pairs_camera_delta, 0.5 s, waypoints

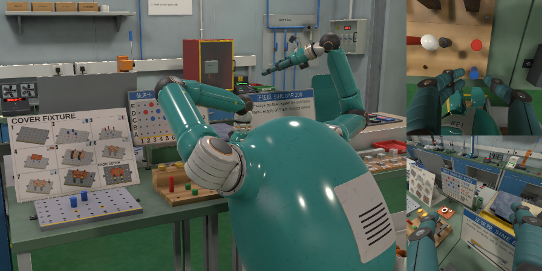R 266 -253 1700, -76 30 57, 49 -31 81, 126, tips 0 -75 146, 12 74 147, -12 74 147. L 135 126 1547, 1 98 22, 91 -10 41, 33, tips 0 26 145, 12 -25 146, -12 -24 146. Base. Camera 547, -1 -97 -23

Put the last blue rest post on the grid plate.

L: position x=+1 y=+27 z=+6 grip=-6 thumb thumb_x=+0 thumb_y=-3 thumb_z=+1 index index_x=+0 index_y=+2 index_z=+1 middle middle_x=+0 middle_y=+2 middle_z=+1 | base forward=+0 left=+0 turn_left=+0.0
